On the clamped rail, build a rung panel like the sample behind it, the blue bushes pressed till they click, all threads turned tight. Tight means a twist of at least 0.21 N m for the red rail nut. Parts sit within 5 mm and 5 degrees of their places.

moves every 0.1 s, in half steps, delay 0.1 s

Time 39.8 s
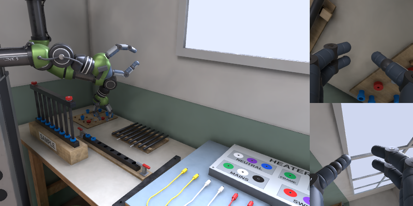C520 R483530451591475533476403491030t500476646i512523647m488523647e347522401 L431635556509599504402508515030t500524645i512476647m488477647e367547526

L484502621500544503500
L479504620500544503500
L478506619500544500500
L473506618500544500500
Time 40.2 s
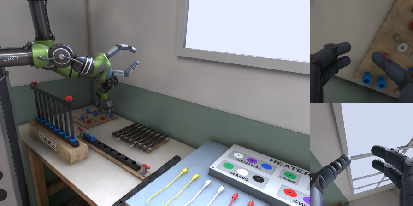C520 R483530451591475533476403491030t500476646i512523647m488523647e347522401 L428636577508600500409507541030t500524645i512477647m488477647e372547528

L469506617502544501500
L460504616503544502500
L452502613505544503500
L443500609507544507500
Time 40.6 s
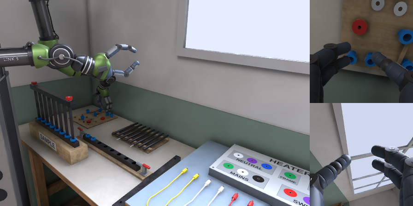C520 R483530451591475533476403491030t500476646i512523647m488523647e347522401 L423637598507600497423507564030t500524645i512477647m488477647e376546533

L439502604508542510500
L448518578506532509500
L465534549505520506500
L483530520
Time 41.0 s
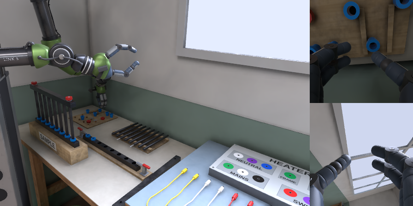C520 R483530451591475533476403491030t500476646i512523647m488523647e347522401 L412638617502600498441502581030t500524645i512477647m488477647e378546539

L494516508
hold
L500500497
hold
